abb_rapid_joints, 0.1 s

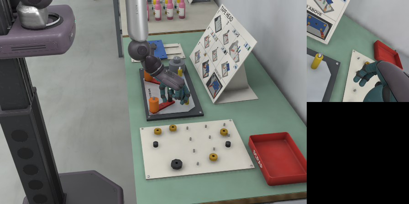R joints -4 66 -22 114 -19 -37 34, 492 -113 103, 0 0 -100, 97 -25 0, 48, tips 15 15 124, 24 78 125, 6 78 125, -10 40 65, -21 39 59. Torso joints 907. Base. Camera 330 -1174 845, 7 82 -57, 99 -11 -3
MoveAbsJ [-4.0,66.0,-22.5,114.3,-18.5,-37.3,34.2], vmax, fine, tool0;
g_MoveTo 47.9;
Set_thumb [15.0,15.3,124.4];
Set_index [24.3,78.3,125.0];
Set_middle [6.4,78.2,125.3];
Set_ring [-9.8,40.5,65.4];
Set_little [-21.4,39.1,59.3];
Set_torso [906.6];
Set_base [0.0,0.0,0.0];

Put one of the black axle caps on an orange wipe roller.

MoveAbsJ [3.0,68.4,-21.2,102.0,-24.7,-28.9,39.1], vmax, fine, tool0;
g_MoveTo 48.2;
Set_thumb [15.0,15.2,124.4];
Set_middle [6.3,78.6,125.0];
Set_ring [-9.8,40.4,65.1];
Set_little [-21.3,39.1,60.0];
Set_torso [907.6];
Set_base [-0.1,0.0,0.0];
